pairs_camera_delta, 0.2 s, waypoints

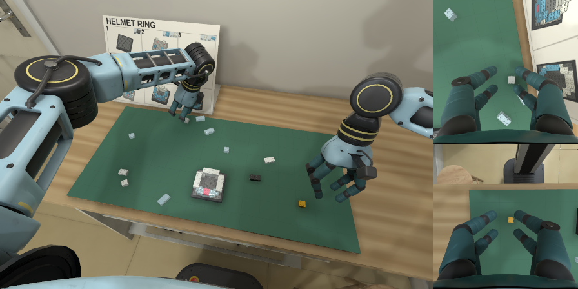R 252 102 450, -7 84 53, -98 -15 11, 27, tips 19 -22 131, 19 21 131, -19 22 131, -19 -22 131. L -123 -113 688, -34 45 82, 38 -74 56, 27, tips 19 22 131, 19 -21 131, -19 -22 131, -19 22 131. Base. Head 10 53. Camera 1354, 0 -59 -80

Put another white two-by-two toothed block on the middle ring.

R: position x=+0 y=+0 z=+0 rotation rx=+0.0 ry=-0.1 rz=+0.1 grip=+1 thumb thumb_x=+0 thumb_y=+0 thumb_z=+0 index index_x=+0 index_y=+0 index_z=+0 middle middle_x=+0 middle_y=+1 middle_z=+0 ring ring_x=+0 ring_y=+0 ring_z=+0 | L: position x=-4 y=-3 z=+23 rotation rx=+1.0 ry=+0.6 rz=+0.8 middle middle_x=+0 middle_y=+0 middle_z=+1 ring ring_x=+0 ring_y=+1 ring_z=+1 | base forward=+0 left=+0 turn_left=+0.0 | head pan=+0.1 tilt=+0.0
